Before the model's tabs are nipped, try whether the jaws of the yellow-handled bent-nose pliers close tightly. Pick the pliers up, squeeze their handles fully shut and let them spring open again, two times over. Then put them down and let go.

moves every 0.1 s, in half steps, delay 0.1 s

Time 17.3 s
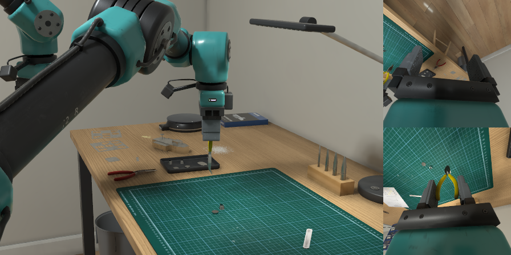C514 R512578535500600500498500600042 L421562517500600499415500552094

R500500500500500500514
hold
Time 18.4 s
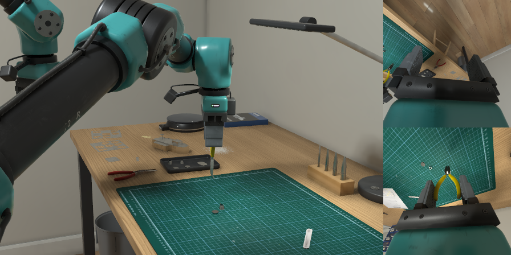C514 R513582534499600499498501600049 L421562517500600499415500552094

R501542498
R486530499
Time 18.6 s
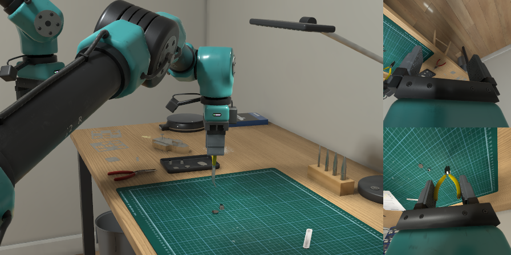C514 R514587535499600499498501600049 L421562517500600499415500552094

R470518500
R456510499
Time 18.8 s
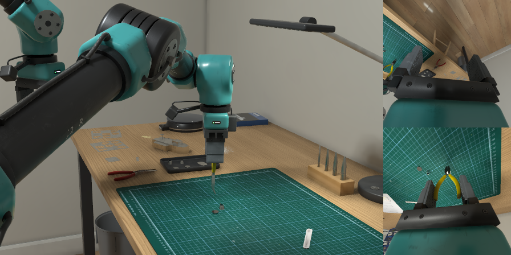C514 R513591534499600499498501600050 L421562517500600499415500552094

R450508497
R444510497
